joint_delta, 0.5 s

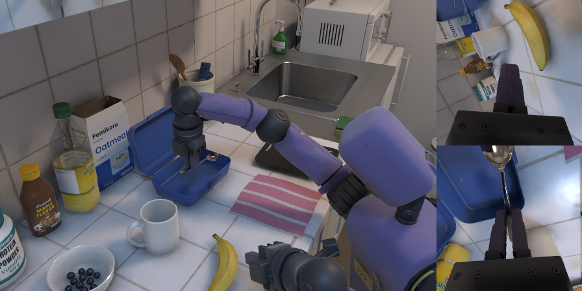R joints 144 46 -119 54 106 -115 -29, 399 -346 115, -7 -8 -99, -52 85 -3, 7. L joints 112 46 -72 117 108 -52 83, 362 -20 121, 25 -81 -53, 3 56 -83, 0. Torso joints 224. Camera 549 426 647, -23 -82 -52, -96 27 0

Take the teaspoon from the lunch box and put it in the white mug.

R532439572462549583637494 L501499500500500499501500
